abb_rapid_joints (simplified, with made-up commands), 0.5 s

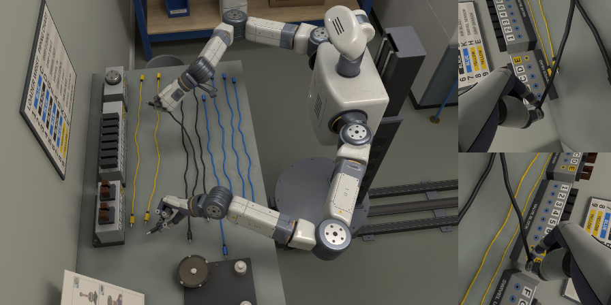R joints 87 31 -79 97 42 -66 -13, 688 -93 103, 68 -43 -60, 45 88 -12, 0, tips 14 38 125, 16 56 127, 6 45 63, -10 43 56, -22 42 51. L joints 84 66 -77 94 71 -41 -49, 690 386 102, 70 41 -59, -46 88 6, 0, tips 14 -37 125, 16 -56 127, 6 -45 63, -10 -43 56, -22 -42 51. Torso joints 520. Base. Camera 535 986 1322, -5 -57 -82, -99 12 -2
T_ROB_R: MoveAbsJ [86.9,31.2,-78.5,97.4,42.2,-66.3,-13.1], v10, fine, tool0;
T_ROB_R: g_MoveTo 0.0;
T_ROB_R: Set_thumb [13.8,37.7,125.5];
T_ROB_R: Set_index [16.1,56.1,126.8];
T_ROB_R: Set_middle [6.5,45.1,62.7];
T_ROB_R: Set_ring [-9.8,42.6,56.3];
T_ROB_R: Set_little [-21.8,41.6,50.7];
T_ROB_L: MoveAbsJ [84.3,66.5,-76.5,94.0,71.1,-41.0,-49.3], v10, fine, tool0;
T_ROB_L: g_MoveTo 0.0;
T_ROB_L: Set_thumb [13.6,-37.4,125.5];
T_ROB_L: Set_index [16.4,-55.7,126.7];
T_ROB_L: Set_middle [6.4,-45.3,62.9];
T_ROB_L: Set_ring [-9.7,-43.2,56.2];
T_ROB_L: Set_little [-21.6,-42.0,51.1];
Set_torso [520.2];
Set_base [0.0,0.0,0.0];

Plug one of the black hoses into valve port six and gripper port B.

T_ROB_R: MoveAbsJ [88.1,24.6,-78.6,81.4,63.0,-49.6,-42.4], v200, fine, tool0;
T_ROB_R: Set_thumb [16.5,53.5,120.3];
T_ROB_R: Set_index [18.8,39.4,120.8];
T_ROB_R: Set_middle [6.4,45.1,62.1];
T_ROB_R: Set_ring [-10.2,43.1,56.6];
T_ROB_R: Set_little [-21.4,41.7,51.4];
T_ROB_L: MoveAbsJ [83.9,56.4,-72.0,75.5,101.9,-48.7,-92.9], v150, fine, tool0;
T_ROB_L: Set_thumb [15.3,-49.3,121.5];
T_ROB_L: Set_index [17.9,-41.6,122.6];
T_ROB_L: Set_middle [6.4,-45.4,62.8];
T_ROB_L: Set_ring [-9.8,-43.3,55.8];
T_ROB_L: Set_little [-21.3,-42.1,51.2];
Set_torso [518.9];
